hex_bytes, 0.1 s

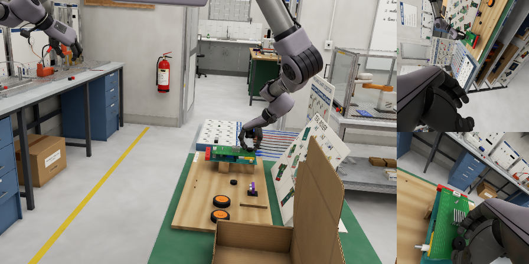R 235 482 1306, 1 100 1, -88 1 48, 28, tips 15 25 124, 22 68 125, 5 68 125, -11 40 66, -27 38 59. L -476 166 1321, -10 76 64, -99 -11 -2, 24, tips 15 -27 124, 22 -66 125, 5 -67 125, -11 -40 66, -27 -38 59. Base. Camera 597, 2 31 95, 100 -6 0

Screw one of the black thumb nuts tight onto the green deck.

7FD7FC8027F67FF582B5C800800800800800800800800800800800800800800800800800800800800800BDD800800800800800800800800800800800800800800800800800800
